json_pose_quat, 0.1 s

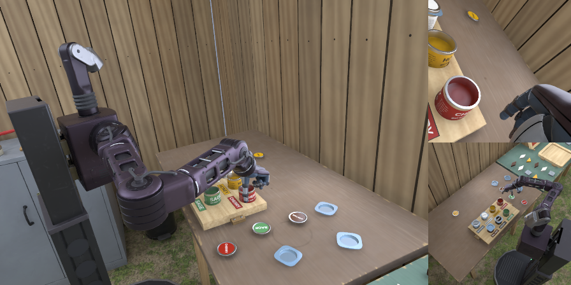R 362 -395 915, 0 1 -100, 98 22 0, 48, tips 12 -2 105, 12 80 106, 5 37 62, -9 34 55, -18 33 50. Base. Camera -130 -945 1374, 52 77 -36, 79 -59 -12
{"arm": {"position": [0.362, -0.395, 0.915], "rotation": [0.005, -0.624, -0.781, -0.003], "gripper": 0.048, "thumb": [0.012, -0.002, 0.105], "index": [0.012, 0.080, 0.106], "middle": [0.005, 0.037, 0.062], "ring": [-0.009, 0.034, 0.055], "little": [-0.018, 0.033, 0.050]}, "base": [0.000, 0.000, 0.000]}

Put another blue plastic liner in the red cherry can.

{"arm": {"position": [0.376, -0.432, 0.915], "rotation": [0.000, -0.693, -0.721, 0.000], "gripper": 0.047, "little": [-0.018, 0.033, 0.049]}}
